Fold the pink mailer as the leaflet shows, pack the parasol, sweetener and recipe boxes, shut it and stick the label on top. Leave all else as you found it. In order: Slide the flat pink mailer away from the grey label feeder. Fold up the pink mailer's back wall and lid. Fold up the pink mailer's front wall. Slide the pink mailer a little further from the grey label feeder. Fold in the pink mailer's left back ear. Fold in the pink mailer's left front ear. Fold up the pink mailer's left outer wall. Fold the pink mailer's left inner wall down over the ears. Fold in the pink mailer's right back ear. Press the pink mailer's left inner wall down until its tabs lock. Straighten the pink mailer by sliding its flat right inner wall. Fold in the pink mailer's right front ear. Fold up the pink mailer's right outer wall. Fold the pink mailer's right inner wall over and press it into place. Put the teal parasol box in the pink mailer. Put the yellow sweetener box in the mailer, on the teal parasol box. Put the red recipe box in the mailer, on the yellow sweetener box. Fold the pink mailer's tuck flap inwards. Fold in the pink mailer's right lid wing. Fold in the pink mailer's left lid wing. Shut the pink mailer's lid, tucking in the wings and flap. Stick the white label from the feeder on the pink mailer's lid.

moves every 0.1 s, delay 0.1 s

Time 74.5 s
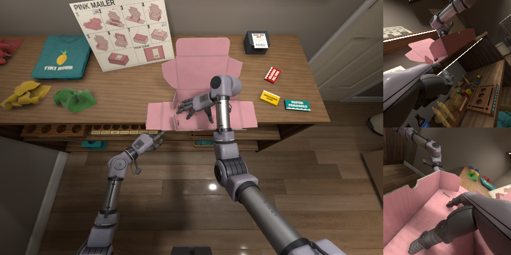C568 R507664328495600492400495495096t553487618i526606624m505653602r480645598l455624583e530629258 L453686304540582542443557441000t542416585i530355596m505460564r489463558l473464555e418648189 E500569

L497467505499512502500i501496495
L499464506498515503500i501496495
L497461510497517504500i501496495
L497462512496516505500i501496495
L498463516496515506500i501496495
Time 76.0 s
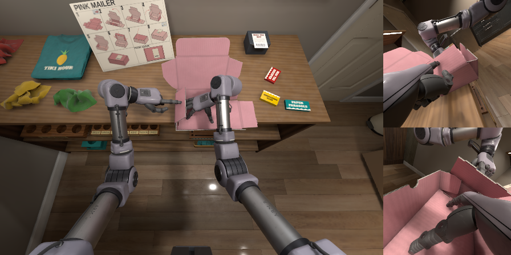C568 R507664328495600492400495495096t553487618i526607624m505652603r480644598l455624583e530629258 L462650331520598504404520480000t542416585i531352591m505460564r489463558l473464555e435638252 E500569

Rt499499500m500502498r500502497 Li499510511
Rt498499500r499504495 Li499509511
Li499509510
R502505498t500499500r500503497 Li499509510
R517498497501501499500m500503497 Li499510511
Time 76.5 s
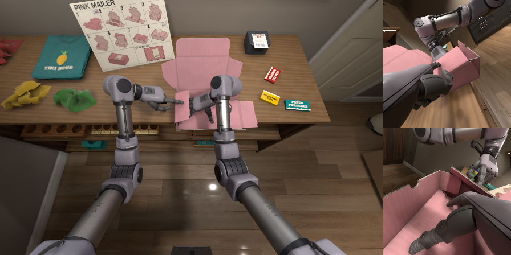C568 R507664328495600492400495495096t553487618i526607624m505653602r480643599l455624583e530630258 L464650332517599503403517482000t542416585i530355595m505460564r489463558l473464555e439636255 E500569

R534489496503501501500 Li499511511
R544481495505503504500i500495501m500499500 Li499510511
R540475493507505508500i500498501m500499500r500500501 Li499510510
R526467489507506510500m500499501r500499501
R512461484505505510500 Li499508508
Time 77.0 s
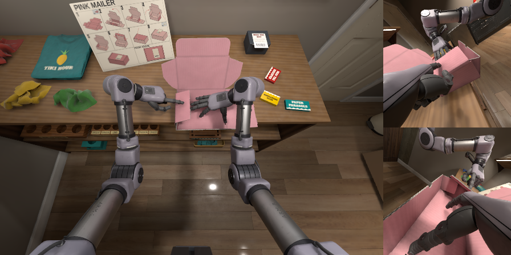C568 R523655326487599501401487500096t553486617i526602625m505654601r480646596l455624583e543635255 L464650332516599503403517481000t542416585i530356596m505460564r489463558l473464555e440636255 E500569

R495466476503504510500 Li499509509
R481477467501503510500 Li499510510
R470490461500502510500
R467499462499500510500 Li499510510
R467510468495496511500
